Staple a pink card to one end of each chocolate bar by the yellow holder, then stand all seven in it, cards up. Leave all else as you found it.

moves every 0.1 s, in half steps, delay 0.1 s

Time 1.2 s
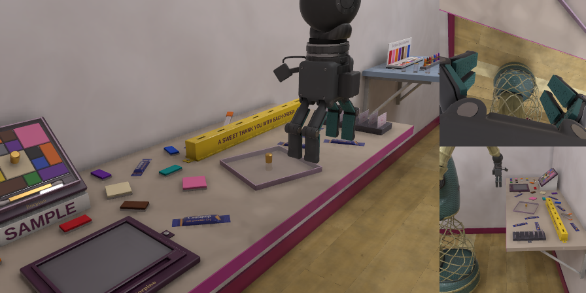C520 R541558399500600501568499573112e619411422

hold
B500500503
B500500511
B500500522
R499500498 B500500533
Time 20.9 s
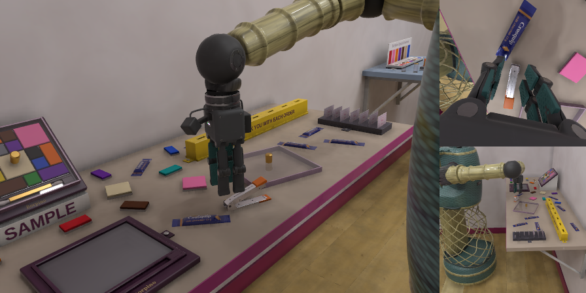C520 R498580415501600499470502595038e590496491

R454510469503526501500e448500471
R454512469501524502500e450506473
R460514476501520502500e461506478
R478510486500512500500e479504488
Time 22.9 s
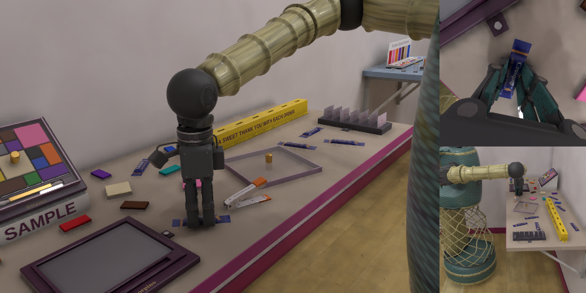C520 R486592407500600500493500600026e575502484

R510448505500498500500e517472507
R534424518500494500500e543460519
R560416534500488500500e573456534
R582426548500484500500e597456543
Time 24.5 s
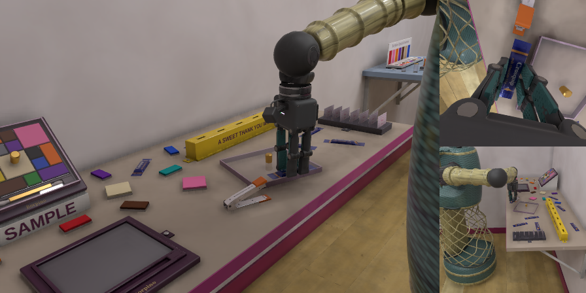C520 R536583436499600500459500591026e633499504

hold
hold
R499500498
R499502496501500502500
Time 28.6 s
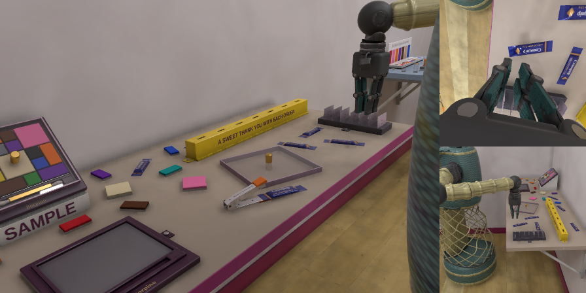C520 R600570506498600499433500574016e719503482

R577512582503490497500e536514475
R557510563e524512483
R538508542502496499500
R518504521
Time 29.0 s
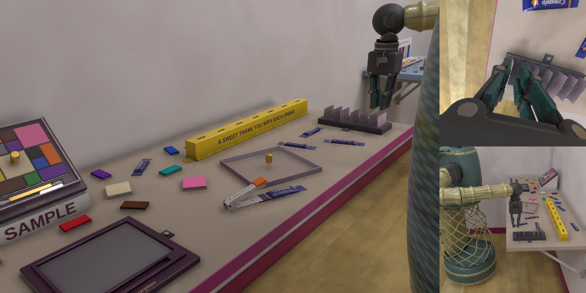C520 R615573524499600499428500569016e727506476

hold
hold
hold
hold
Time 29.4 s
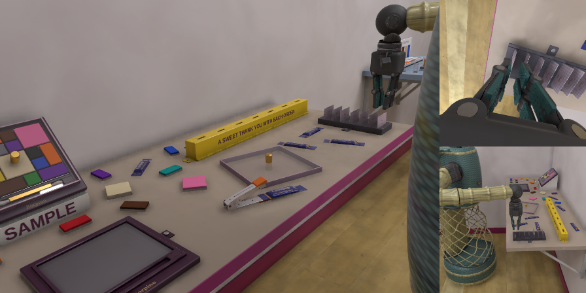C520 R618573526499600500427499569016e728506475

hold
R497498499
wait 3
R499516496498498494500
R501534496495498491500
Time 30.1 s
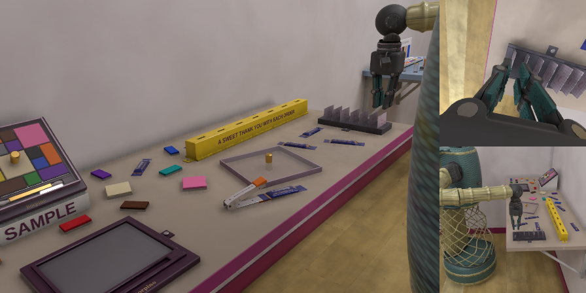C520 R618573526499600500427499569016e728506475

R499538498
R500530500
R501516497
R499504498500500500484
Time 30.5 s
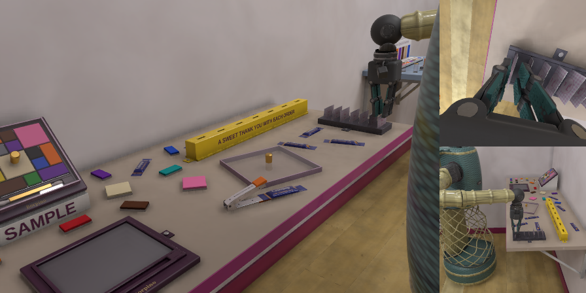C520 R618580526503600497427504568016e726507477

hold
R498498501
hold
hold
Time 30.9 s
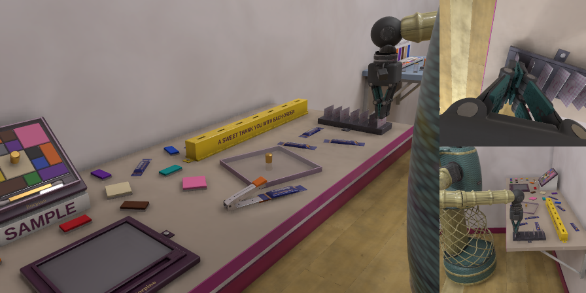C520 R618581526503600497427504568000e726507477

hold
R497496499
R497478499
R494462496500498500500
R480462479500492500500e491494505
R460472459499484498500
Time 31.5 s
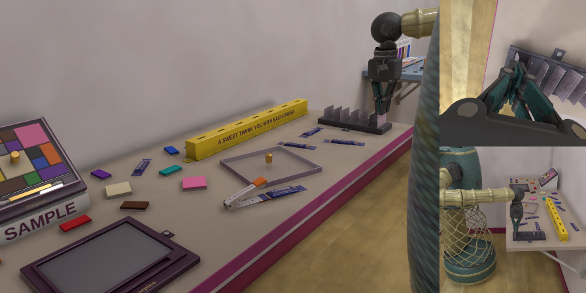C520 R617577526503600497426504567000e726506477

R440476436501478496500
R426474420499472496500
R419478412499468496500e444480534
R418484410499466496500e436484537
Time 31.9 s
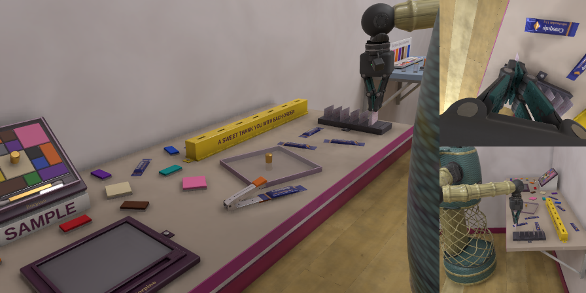C520 R606571513506600498417505555000e719502481

R419490412497468497500e431486539
R416490410497468497500e425482541
R420494413499468496500e416482539
R425498418499470498500e417486535
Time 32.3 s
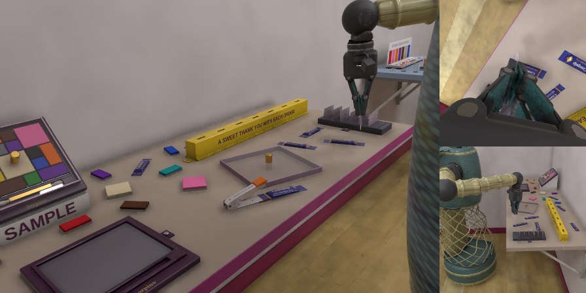C520 R589568494509600499406509533000e704499490

R443500437497476499500e437490526
R459500455497484499500e451496519
R465502459497486499500
R458502453499484498500
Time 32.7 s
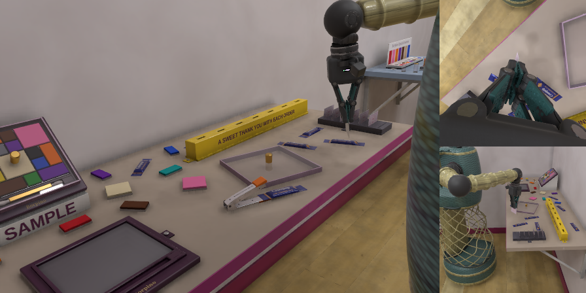C520 R576568480511599501402511516000e689496496

R441504438499478498500e419490522
R427506422499472498500e396494525
R419510412499468498500e379494523
R416510410499466498500e370494517
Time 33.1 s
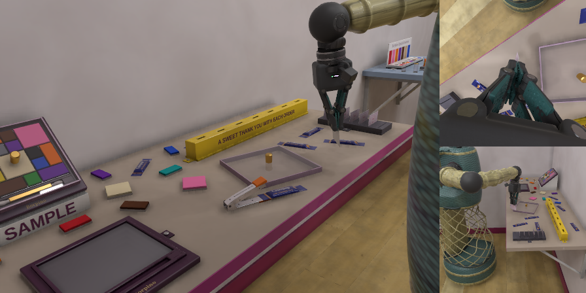C520 R564569466513599502401513499000e671494501

R419514412499466496500e364502511
R419518412499468496500e364504504
R421522413497470499500e368510497
R427522422497472499500e378512491
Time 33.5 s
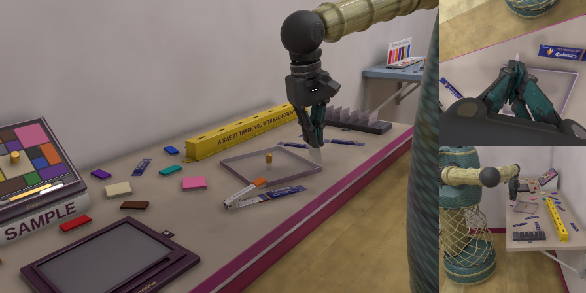C520 R547572447515599505405516475000e642493503

R444518441499478498500e406510490
R462512458500484500500e438510492
R482506479498492501500e473506496
hold
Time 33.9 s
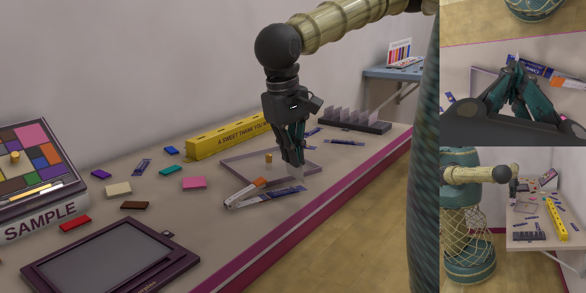C520 R534576434515599507411517459000e620495501

hold
hold
hold
hold
hold
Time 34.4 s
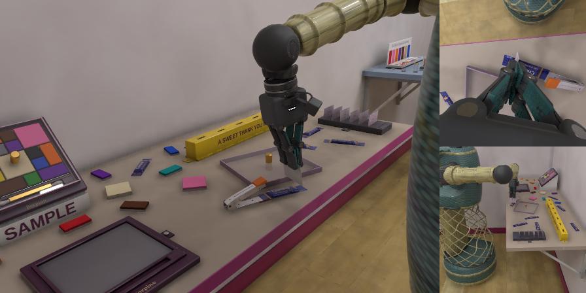C520 R534577433515599507411516458000e619496501

R501500502
hold
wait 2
R499508498
R499514498
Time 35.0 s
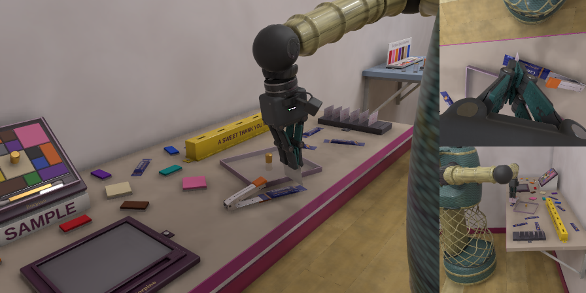C520 R534577433515599507411516458000e620496501

R497518499
R497516499501500502500
hold
R500502500500500500510
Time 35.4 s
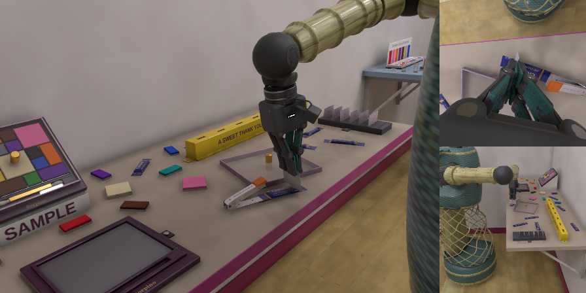C520 R533580433514599507411516458000e619497501

R500500500500500500507
R500500500
hold
hold
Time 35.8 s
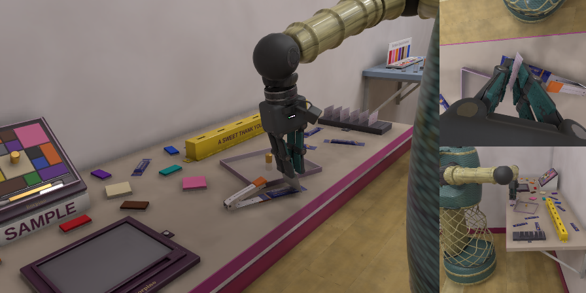C520 R533581433514599507411516458013e619497501

hold
R497500499
R490500495
R482504491e480508496
R479510488e473512495
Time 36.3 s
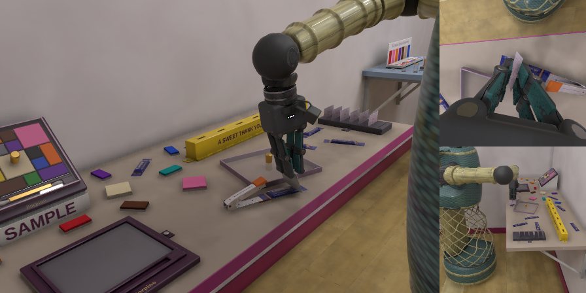C520 R533580433514599507411516458013e618497501

R479516488e470514493
R482518491e475512494
R485518493e482514498
R490504495
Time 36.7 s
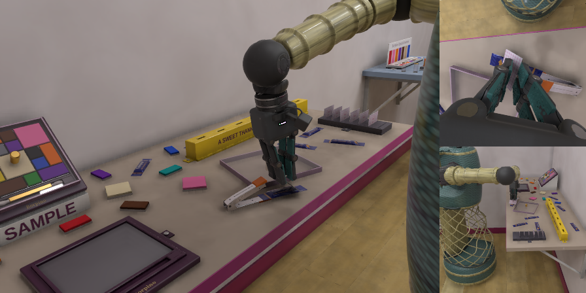C520 R528584430515599507411516458013e612500500

R497488499
R510478505503504501500
R522476509503510501525
R522486509506524500500e520486504
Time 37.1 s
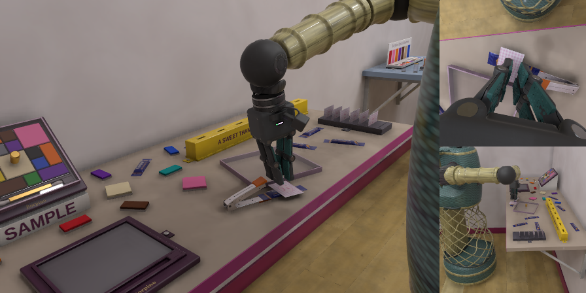C520 R528582430514599507410516459013e612499500

R518496509511538501500e509490501
R515502507513548500500e501486497
R517502507513552502500e503482497
R520504508513554502500e503486497
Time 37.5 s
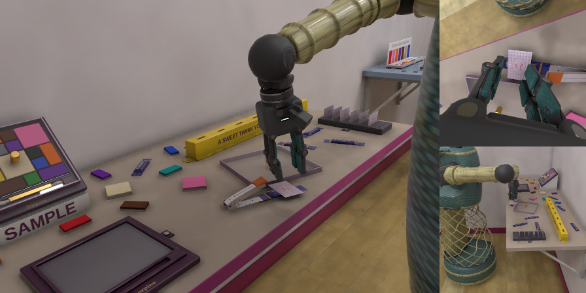C520 R532581432516598510403517484038e615495500

R518506509515556501500e499490498
R516508509515556501500e499488498
R517508507515554501500e499488498
R520506508515556501500e499488496
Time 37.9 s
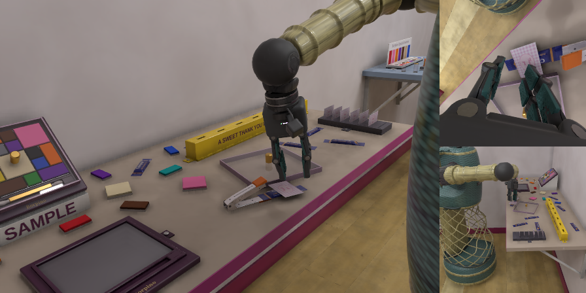C520 R536582434520597514405516526038e615493500

R518508509515556501500e499492498
R518508509513554502500e504492499
R517508507513554502500e504492499
R518510509515554501500e502494499
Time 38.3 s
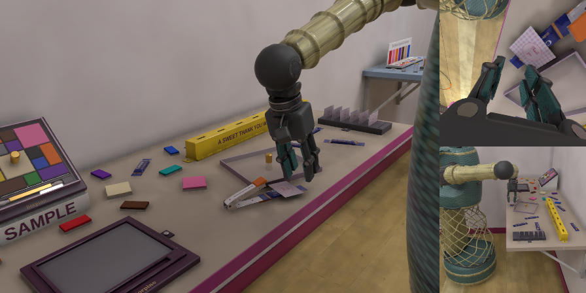C520 R540584436525596515424510564038e616491499

R515512507515552501500e503494501
R512510504511540501500e500498500
R510506503506526500500
R505502502503514501500
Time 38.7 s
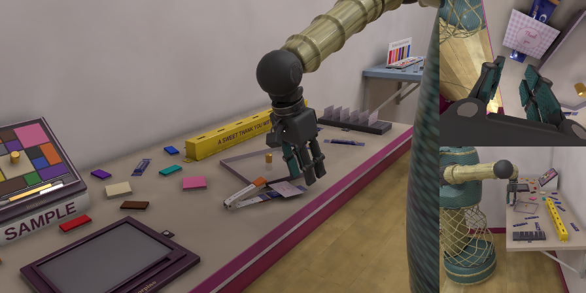C520 R543586438529594515452501588038e616490499

hold
hold
hold
R492514494
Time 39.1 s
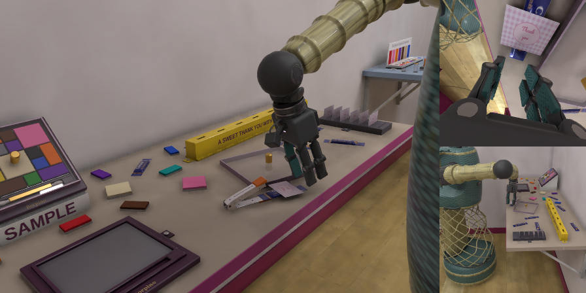C520 R544586438530594514457500590038e617490499

R482524491501498497500
R470518487e459516493
R462504481e456512490
R456498477e456506490
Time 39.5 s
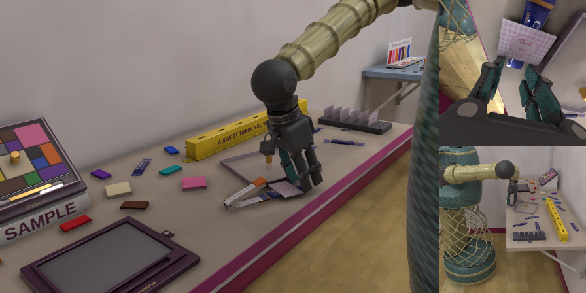C520 R540590436531594515457500590038e611492499

R454496476e453504487
R454500478e455506486
R457502481e459506486
R467502484
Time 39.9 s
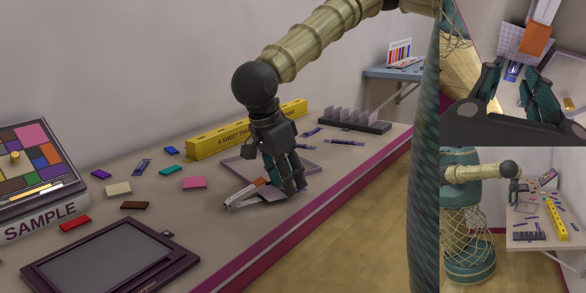C520 R531589432531594515457500590038e601493496

R479500488
R490498495
hold
R500500500
